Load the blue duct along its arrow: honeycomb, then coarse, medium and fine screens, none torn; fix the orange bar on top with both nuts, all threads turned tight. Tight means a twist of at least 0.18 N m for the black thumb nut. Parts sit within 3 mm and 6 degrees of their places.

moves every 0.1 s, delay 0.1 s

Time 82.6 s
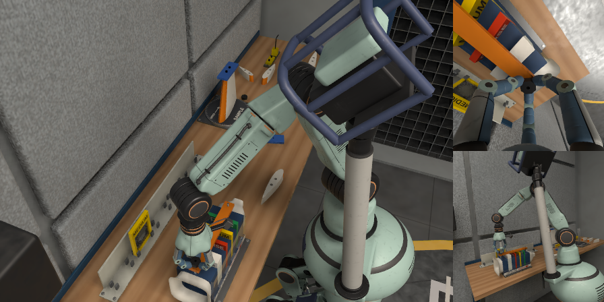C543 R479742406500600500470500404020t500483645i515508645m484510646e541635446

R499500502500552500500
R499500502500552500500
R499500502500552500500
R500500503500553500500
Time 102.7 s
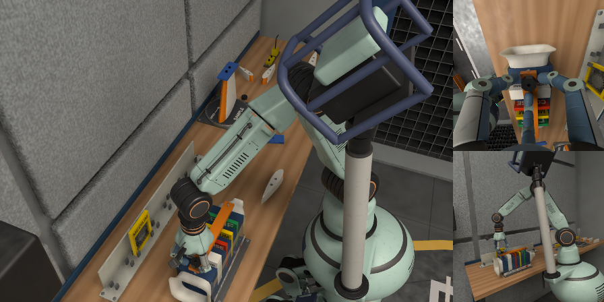C543 R479742406499600500430500571038t500473646i524513646m476514646e541635446

R500500501500448500500t500499500
R500500500500448500500
R500500499500449500500
R499500500500449500500
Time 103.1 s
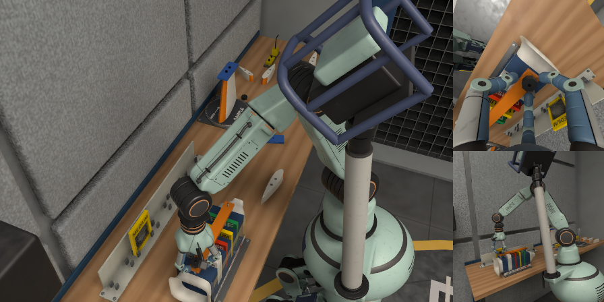C543 R479742407500600500400500501040t500472646i524514647m476514646e541635446

R499500500500450500500
R500500500500449500500
R500500500500449500500
R500500500500449500500
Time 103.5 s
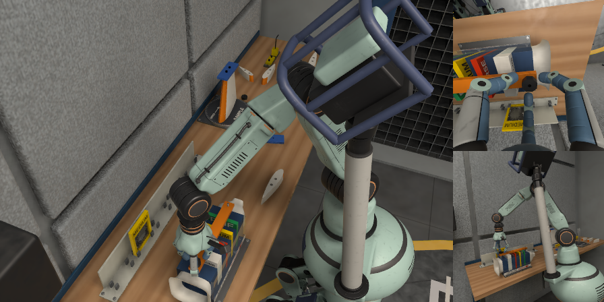C543 R479742407500600500428500431040t500472646i524514647m476514646e541635446

R499500500500449500500
R500500500500449500500
R500500499500449500500
R500500499500449501500
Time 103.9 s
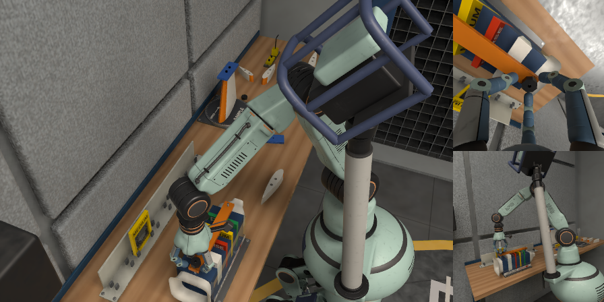C543 R478742407500600500497500400040t500472646i524514647m476514646e540635446

R500500500500449501500
R500500500500449500500
R500500500500449500500
R500500500500449500500
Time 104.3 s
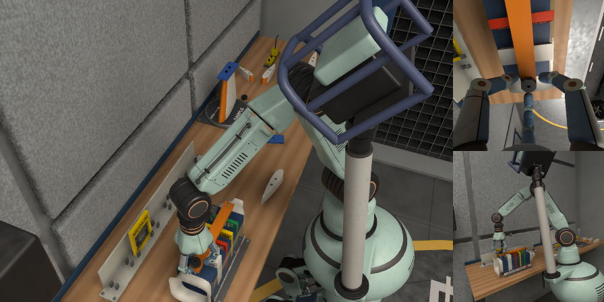C543 R478742407500600500567500426040t500472646i524514647m476514646e541635446

R500500500500449500500
R500500499500449500500
R500500499500449500500
R501500500500449500500
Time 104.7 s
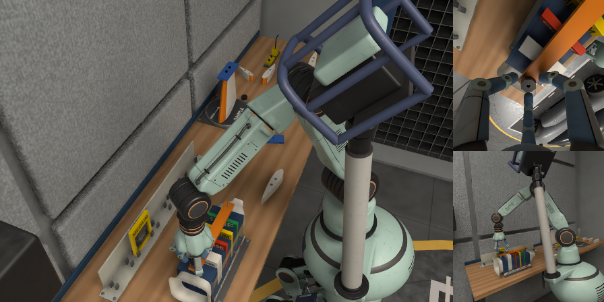C543 R478742406500600501600500494040t500472646i524514647m476514646e540635446

R501500500500452500500
R500500500500470501500
hold
R500500500500498500500
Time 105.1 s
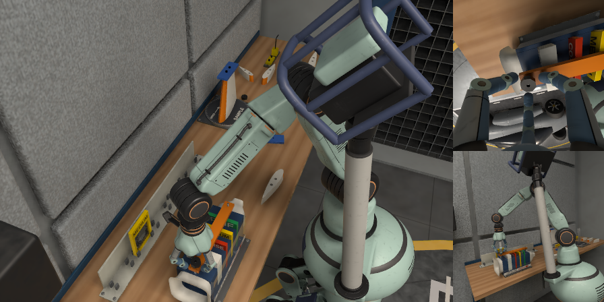C543 R478742406499600501592501539040t500472646i524514647m476514646e541635446

hold
hold
R500500500500501500500t500505500i495497500m505497500
Rt500504500i496498499m503498499
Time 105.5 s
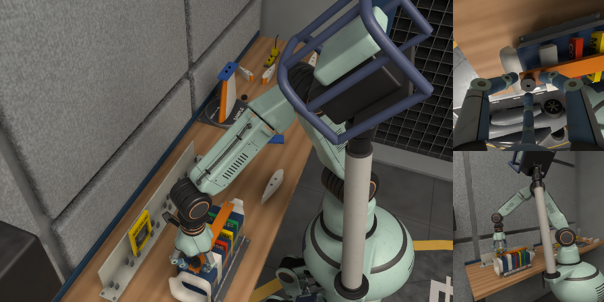C543 R479742406499600501592500539038t500473646i523513647m477513646e541635446

R500500500500501500500t500513495i482490492m517490492
R500500500500503500500t500504500i496498500m504498500
R500500500500509500500t500502501i503502501m498502502
R499500500500517500500t500508497i488493494m510494495
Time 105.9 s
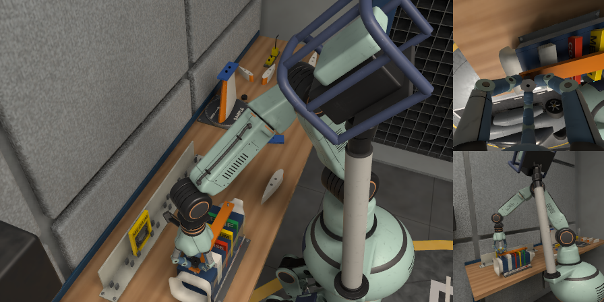C543 R479742406499600501594500533026t500479646i518511646m483510646e541635446

R499501500500532500500t500520488i473484481m526485482
R500500501500546500500t500524485i469482476m530482476
R500499501500553500500t500520489i474484482m525484482
R499499501500554500500t500523487i472482479m528482479
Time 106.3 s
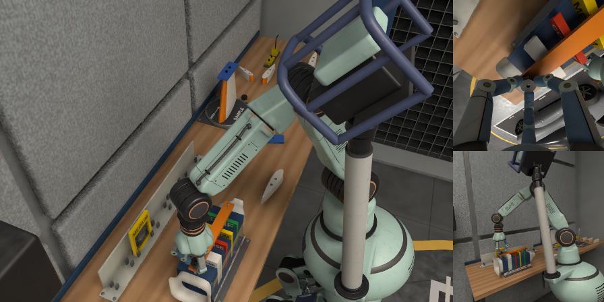C543 R478742406500600501596501472020t500482644i515510644m485510644e541635446

R499499501500554500500t500526484i469480475m531481474
R500499501500555501500t500527483i468479473m533480472
R500499501500554501500m532479472
R500499501500554500500
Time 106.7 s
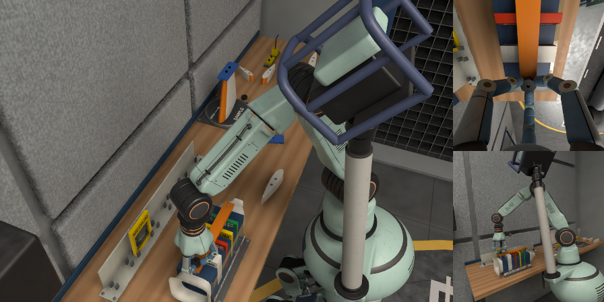C543 R478742406499600501554501416020t500482644i515510644m486510644e541635446

R500499502500554500500
R500499502500554500500
R500499502500553500500
R501499502500554500500
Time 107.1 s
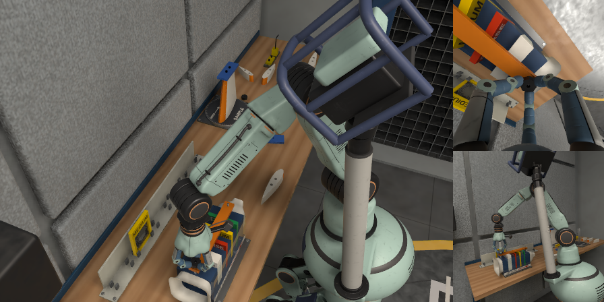C543 R478742406499600501465501406020t500482644i515510644m486510644e540635446

R501499502500554500500
R501499502500554500500
R501499502500554500500
R501499502500554500500
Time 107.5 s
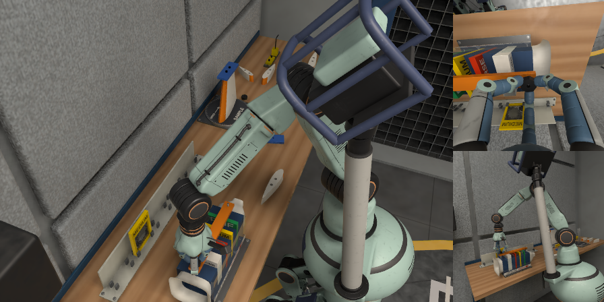C543 R478742406499600501408500462020t500482644i515510644m486510644e540635446

R502499501500554500500
R502499501500554500500
R502499501500553500500i467479472m530478473
R502499501500554501500
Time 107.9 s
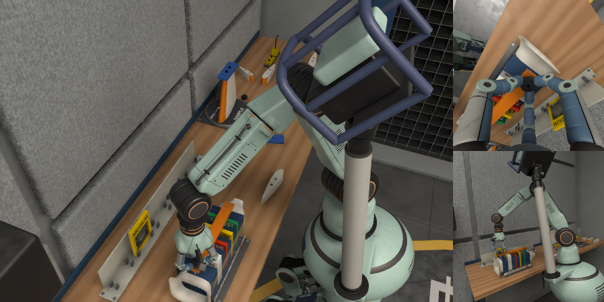C543 R478742407500600501409499541020t500482644i516509644m486510644e540635446

R502499500500554501500
R502499500500554500500
R501499500500554500500
R501499500500554500500
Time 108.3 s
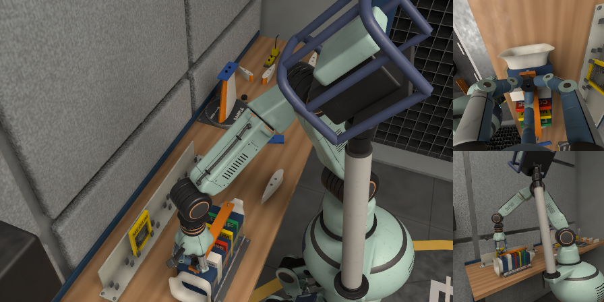C543 R478742407499600501468499595020t500482644i515509644m486509644e541635446

R501499500500554500500
R501499500500554500500
R501499499500554500500
R500499499500551500500
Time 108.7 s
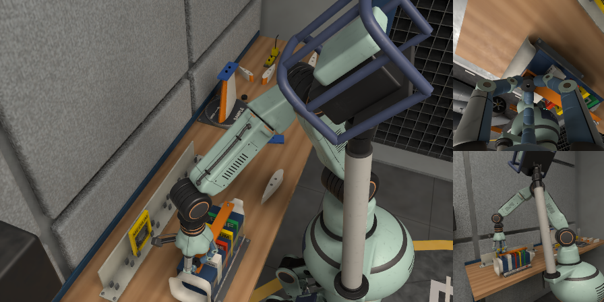C543 R479742406500600501547500588020t500482644i515509644m486509644e541635446

R500499500500532500500
hold
R500499500500502500500t500525485i470480476m528479476
Rt500520489i476483483m522482483
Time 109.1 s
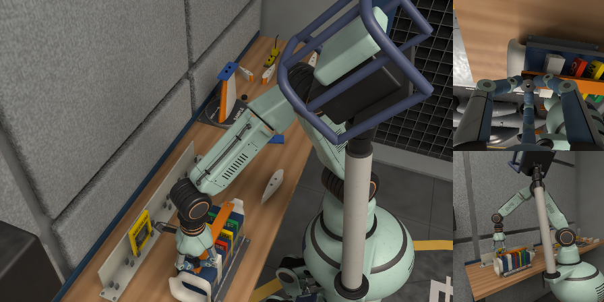C543 R479742406500600501570500572020t500481644i515509644m485509644e540635446

Rt500518490i478484484m521483484
hold
Rt500519490
R500499499500499500500t500510495i488492493m511491493
R500499499500497500500t500501500i499500500m501500500
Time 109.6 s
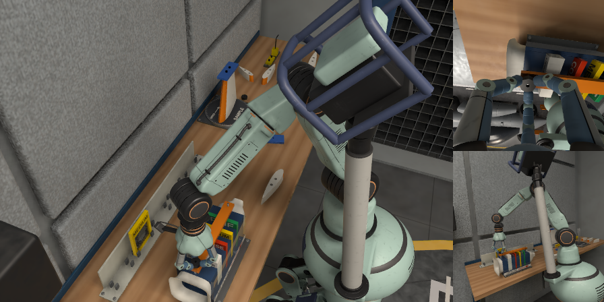C543 R479742407500600501570500572020t500481644i515509644m485508644e541635446

R500499499500496500500t500498500i502501500m498501500
R500499500500495500500t500496500i503502500m497502500
R500500500500484500500
R500500500500466500500i502500500m498501500
